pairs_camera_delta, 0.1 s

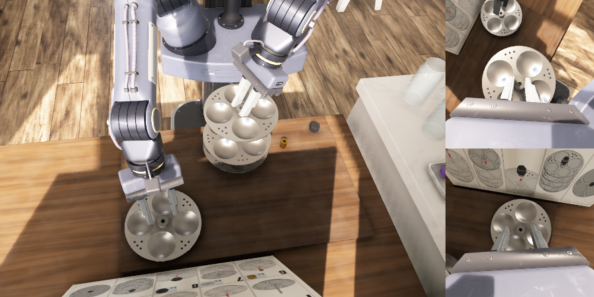R -128 134 716, 10 81 57, -91 30 -27, 44. L 41 -93 754, -36 68 64, -53 -72 45, 22. Base. Camera 754, 6 -56 -82

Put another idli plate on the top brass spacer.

L: position x=+0 y=+1 z=+2 rotation rx=+0.0 ry=-0.1 rz=-0.1 grip=-8 | base forward=+0 left=+0 turn_left=+0.0
